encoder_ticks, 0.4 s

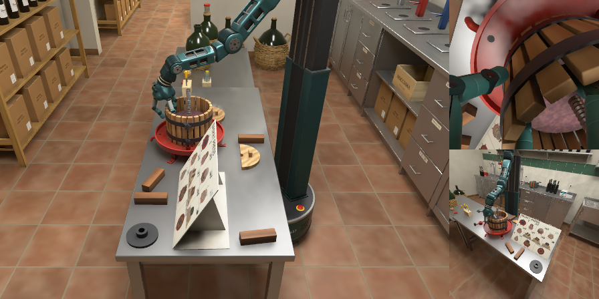R joints -1 37 46 -16 -54 -150, 603 -2 165, -13 5 -99, -91 38 14, 45, tips 0 -28 153, 28 16 153, -28 16 153. Torso joints 829. Base. Camera 980 1426 982, -35 -75 -57, -91 41 2
2031,2468,2568,1870,1434,343,45,0,-28,153,28,16,153,-28,16,153,829,0,0,2048

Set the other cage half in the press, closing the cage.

2031,2451,2671,1885,1351,316,44,0,-28,152,26,15,153,-26,15,153,829,0,0,2048
